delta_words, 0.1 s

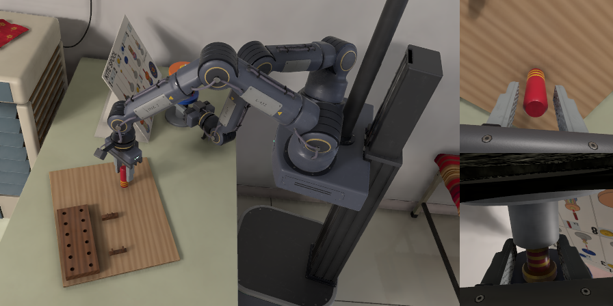R -34 1026 1332, -69 0 72, -72 0 -69, 46. L -179 1040 959, 1 100 0, -77 0 64, 39. Base. Camera 1100, 10 69 72, 99 -14 0

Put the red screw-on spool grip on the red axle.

R right 0 tipaway 0 close 40 L near 1 close 39 B500500500
